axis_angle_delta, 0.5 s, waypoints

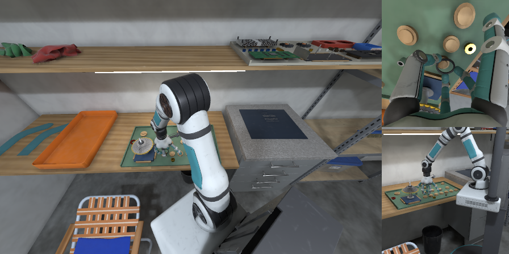R 502 -14 62, 0 0 -100, -40 91 0, 39, tips 0 -26 147, 99 -32 140, 17 22 147, -17 23 147, -98 -32 140. Base. Camera 7 138 781, 57 -42 -71, -59 -81 0

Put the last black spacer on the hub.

position: 0.2 0.1 1.2; rotation: -0.68 0.72 0.08 0.1; gripper: 2.4; thumb: 0.0 0.6 -0.2; index: -0.1 0.0 0.0; middle: -0.4 -0.5 -0.2; ring: 0.4 -0.5 -0.2; little: 0.0 0.0 0.0
base: 0.0 0.0 0.0
